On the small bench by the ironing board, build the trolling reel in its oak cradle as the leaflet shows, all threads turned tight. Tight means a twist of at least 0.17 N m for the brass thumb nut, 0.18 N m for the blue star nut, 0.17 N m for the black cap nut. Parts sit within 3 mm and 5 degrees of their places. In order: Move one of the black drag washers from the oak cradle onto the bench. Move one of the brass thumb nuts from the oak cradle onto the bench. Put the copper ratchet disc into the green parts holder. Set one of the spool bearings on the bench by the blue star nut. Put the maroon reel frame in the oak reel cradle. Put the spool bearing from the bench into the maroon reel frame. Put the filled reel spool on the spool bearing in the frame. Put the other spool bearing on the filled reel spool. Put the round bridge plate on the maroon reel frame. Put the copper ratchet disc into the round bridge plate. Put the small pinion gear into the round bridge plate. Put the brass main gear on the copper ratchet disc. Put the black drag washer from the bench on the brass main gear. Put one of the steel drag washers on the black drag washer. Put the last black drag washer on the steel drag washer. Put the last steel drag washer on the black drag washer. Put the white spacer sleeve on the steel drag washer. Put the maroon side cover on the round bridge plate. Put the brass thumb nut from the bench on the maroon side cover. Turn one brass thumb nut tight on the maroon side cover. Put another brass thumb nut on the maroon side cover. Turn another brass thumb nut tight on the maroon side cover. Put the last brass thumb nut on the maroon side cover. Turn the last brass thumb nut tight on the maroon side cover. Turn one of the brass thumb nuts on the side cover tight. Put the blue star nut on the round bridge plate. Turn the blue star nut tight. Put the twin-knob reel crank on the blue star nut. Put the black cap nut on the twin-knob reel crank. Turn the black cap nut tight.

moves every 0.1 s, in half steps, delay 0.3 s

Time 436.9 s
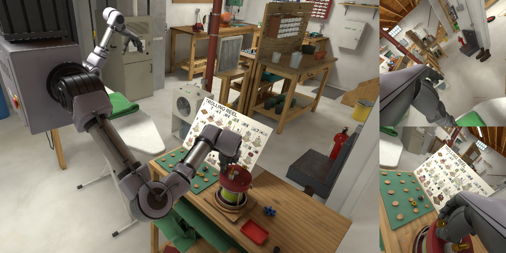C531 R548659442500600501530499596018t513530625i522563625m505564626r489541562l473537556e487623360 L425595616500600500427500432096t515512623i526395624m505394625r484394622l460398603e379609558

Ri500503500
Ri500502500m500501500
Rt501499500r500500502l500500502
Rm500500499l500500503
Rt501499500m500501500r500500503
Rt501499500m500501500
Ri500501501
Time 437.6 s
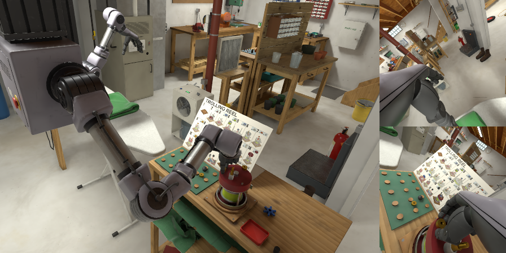C531 R548659442501600501529499596023t513528625i522566625m505566625r489541563l473537556e487623360 L425595616500600500427500432096t515512623i526395624m505394625r484394622l460398603e380609558

hold
R500500500498486500500
R500500500498464500500
R500500500500446500500
R500500500500440500500
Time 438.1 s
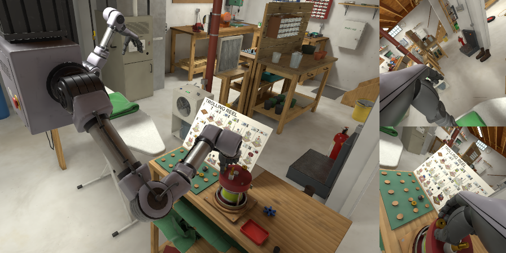C531 R548659442501600501529499596025t515527625i522567626m505567625r489541566l473537559e487623360 L425595616500600500427500432096t515512623i526395624m505394625r484394622l460398603e380609558

R500500500500452502500t500504500i500495500m500497500
R500498502500474502500t500506500i499493500m500495500
Rm500495500
R500500500500500500500t500505500m500495500
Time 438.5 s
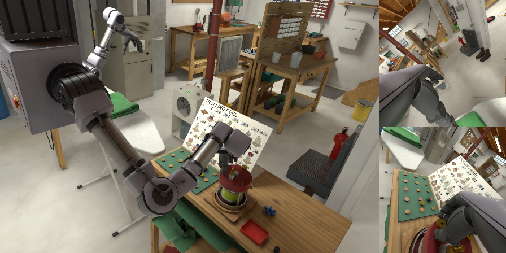C531 R548659442501600500497500600025t515526625i522567626m505567625r489541566l473537559e491623365 L425595616500600500427500432096t515512623i526395624m505394625r484394622l460398603e380609558

Rt501508498i500495498m500498499r500500499
Rt502515495i499492497m500495497r500500497l500500498
R500502500500516500500t502517494i499491497m500494497
R500500500500542500500t501514495i499492497m500495497r500500497l500500497
R500500500500560500500t502516495i499490497m500493498r500500497
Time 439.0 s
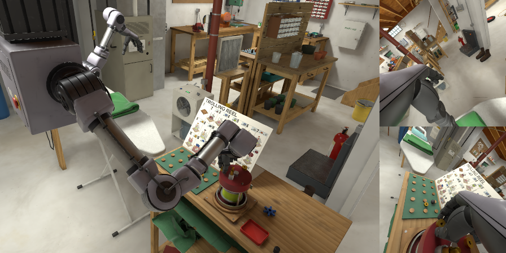C531 R548659442500600500485500599017t515530625i522562626m505562626r489541566l473537559e493623368 L425595616500600500427500432096t515512623i526395624m505394625r484394622l460398603e380609558

R500500502500566500500t503517495m500492497l500500498
R502498502500554498500t503509498i500495499m500496499r500500499
R504500499502528498500t501500500i500501500m500499500r500500502l500500501
Rt501500500i500503501m500500499
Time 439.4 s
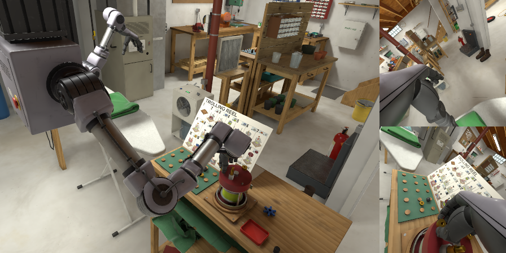C531 R548659442500600500510500599015t512532624i522561625m505563625r489541562l473538556e490623363 L425595616500600500427500432096t515512623i526395624m505394625r484394622l460398603e379609558

Rt501500500i500503500m500500499
R500500500t501500500i500501500m500501500
Rt500499499i500501499m500502500
Rt500497499i500503499m500503500
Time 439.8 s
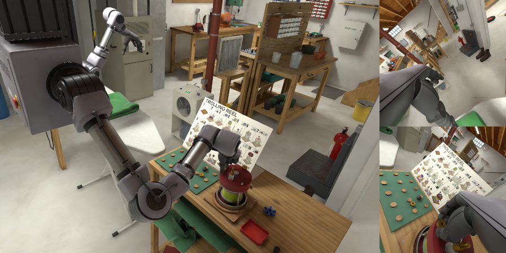C531 R548659442500600501534499594018t513530624i522562626m505563625r489541562l473537556e487623360 L425595616500600500427500432096t515512623i526395624m505394625r484394622l460398603e379609558

Rt500496500i500503500
Rt500498500m500501500
Rt501499500i500502500r500500502l500500502
Rt501500500i500501500
Rr500499502l500500502
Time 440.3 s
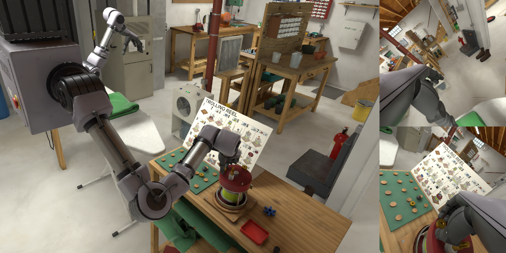C531 R548659442501600501534499594023t513527624i522565625m505566625r489541563l473538557e487623360 L425595616500600500427500432096t515512623i526395624m505394625r484394622l460398603e380609558

hold
Rt501500500r500500501l500500501
Rr500500501
R500500500498490500500
R500500500498472500500
R502498500500458500500
R502498498500454500500
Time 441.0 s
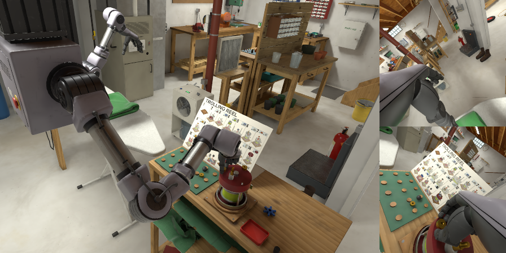C531 R548659442500600500533499594025t515526624i522567625m505566625r489540566l473537559e487624360 L425595616500600500427500432096t515512623i526395624m505394625r484394622l460398603e380609558

R500498500500464500500t500502501i500496500m500498501
Rt500504501i499495500m500496501
Rt500504500i499494500m500496500
R500500498500500502500t500506500i500495500m500495500
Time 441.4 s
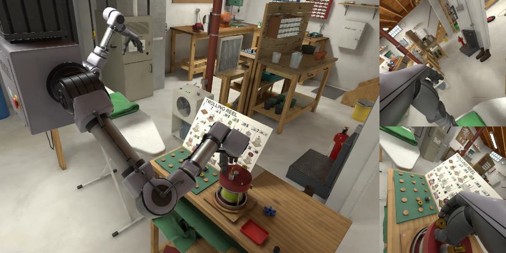C531 R548659442501600500505500600025t515526624i522567625m505566625r489540566l473537559e490622363 L425595616500600500427500432096t515512623i526395624m505394625r484394622l460398603e380609558

Rt500506498i500498499m500497499
R500500500500500500500t501515495i500494497m500493497r500500497l500500498
Rt502522492i499490496m500490495
Rt502520493r500500497l500500497
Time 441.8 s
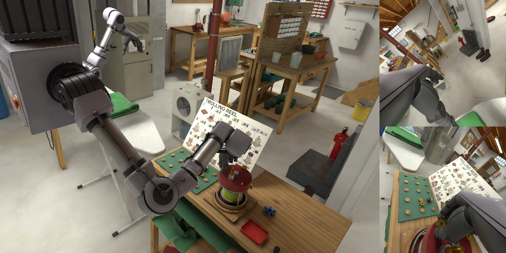C531 R548659442500600500501500600018t515530625i522562626m505563626r489540566l473537559e491622364 L425595616500600500427500432096t515512623i526395624m505394625r484394622l460398603e380609558

R500498500500510500500t503522492i499490497m500489495r500500497
R502498500500528500500t503523492r500500497l500500498
R502500500500548500500l500500498
R502500500500564500500t502522492r500500497l500500498
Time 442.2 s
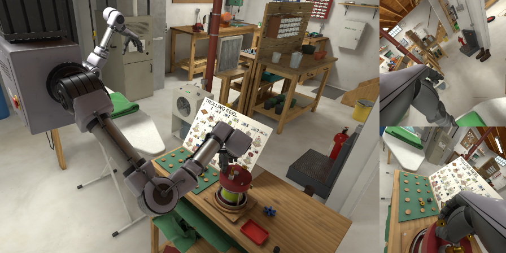C531 R548659442500600500502500600015t515531624i522561625m505562625r489540563l473538557e491622364 L425595616500600500427500432096t515512623i526395624m505394625r484394622l460398603e380609558

R502498500500566498500t503521493l500500498
R504500499500560498500t505520493i499492497r500501497l500501498
R504500499500540500500t506519493m500489495l500501498
R502498500500520500500t507518494i499492497l500501498
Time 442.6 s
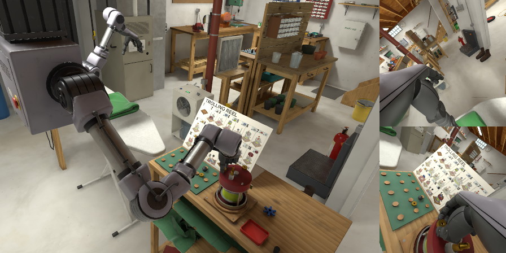C531 R548659442500600500537500593014t512532624i522560625m505563625r489540559l473538555e487623360 L425595616500600500427500432096t515512623i526395624m505394625r484394622l460398603e379609558

Rt508518494i499493498m500490496r500501499
Rl500501499
Rr500501499
Rt504509498i500496499m500495498
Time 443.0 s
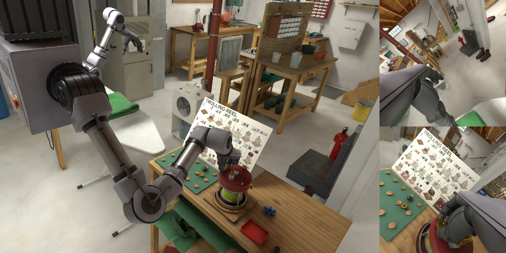C531 R548659442500600501558500581014t511532624i522560625m505562625r488541557l473539552e483628362 L425595616500600500427500432096t515512623i526395624m505394625r484394622l460398603e379609558

Rt499500500i500499500m500499500r500499501l500499500
Rt499499500i500500499m500501500r500499501
Ri500501500
Rt500500499m500501500
Rt500499500i500501500m500501500
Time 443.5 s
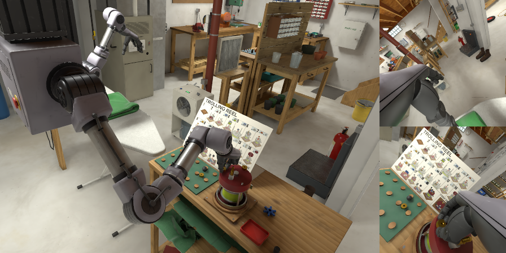C531 R548659442500600501558500581016t512531624i522561625m505563625r488542556l472539551e482628362 L425595616500600500427500432096t515512623i526395624m505394625r484394622l460398603e380609558

Rt500497500i500503500m500503500
hold
hold
Rt502499500r500500503l500500503
Rt503500500i500501500r500499505l500499505
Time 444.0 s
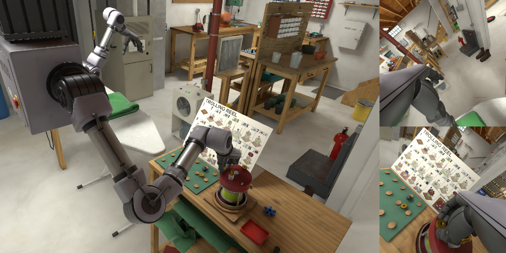C531 R548659442500600500558500581021t511529624i522564625m505565626r488541557l473538551e482628362 L425595616500600500427500432096t515512623i526395624m505394625r484394622l460398603e380609558

Rr500499506l500500506
Rt502500500r500499505l500500505
Rr500500504l500500503
hold
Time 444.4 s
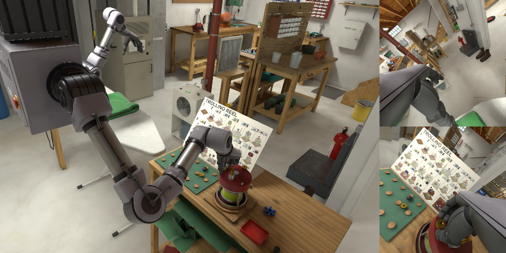C531 R548659442500600500558500581025t513527624i522566625m505567626r489541560l473538554e483628362 L425595616500600500427500432096t515512623i526395624m505394625r484394622l460398603e380609558

R500500500500488500500
R500502500500468500500
R502500500500444500500
R502500500500426500500l500500501
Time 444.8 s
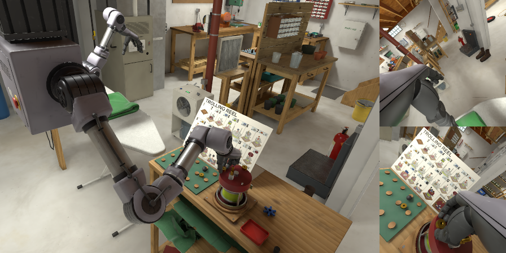C531 R548659442500600500558500581025t515527624i522566625m505567626r489540565l473538559e483628362 L425595616500600500427500432096t515512623i526395624m505394625r484394622l460398603e380609558

R500498498500422500500
R500498500500430500500
R500498500500452500500t500503500i500497500m500496500
R500500500500478502500t500504500i500495500m500494500
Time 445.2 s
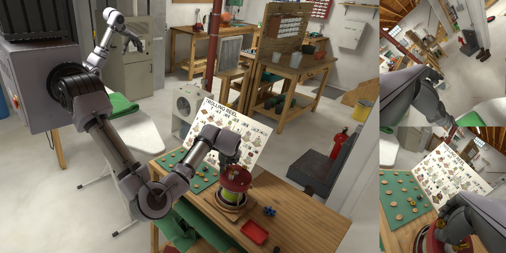C531 R548659442500600500526500596025t515527624i522566625m505567626r489540566l473538559e488623361 L425595616500600500427500432096t515512623i526395624m505394625r484394622l460398603e380609558

R498500498500494502500t500504500
Rt500504500i500495500m500495500
R500500500t501504499i500498499m500497498
Rt502514496i500494498m500492496r500500498l500500498
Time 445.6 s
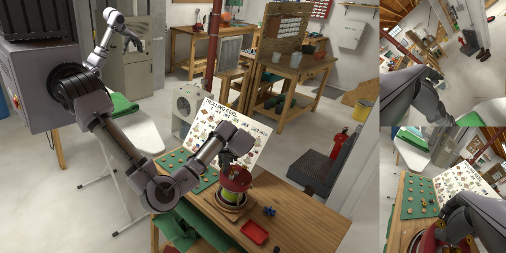C531 R548659442500600500491500600020t515529624i522564625m505564626r489540566l473538560e492623367 L425595616500600500427500432096t515512623i526395624m505394625r484394622l460398603e380609558

Rt503523492i499490496m500489494r500500497
Rt502519494i499492498m500490496l500500497
R500500500500510500500t502517494r500500497
R498500500500524500500t502516495r500500497l500500498
R498500500500540500500m500491497l500500498
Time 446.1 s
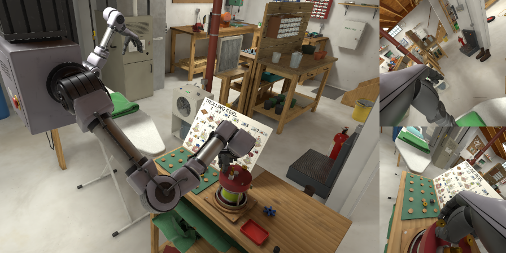C531 R548659442500600500491500600015t515531624i522561625m505562625r489540564l473538558e492623367 L425595616500600500427500432096t515512623i526395624m505394625r484394622l460398603e380609558

R498500502500556500500t503515495r500500497l500500498
R496500503500558500500t504517495m500490496l500500498
R496500503500550498500t505518494m500489495r500501497l500501498
R500500500500534498500t504513496i500498499m500491496l500501498
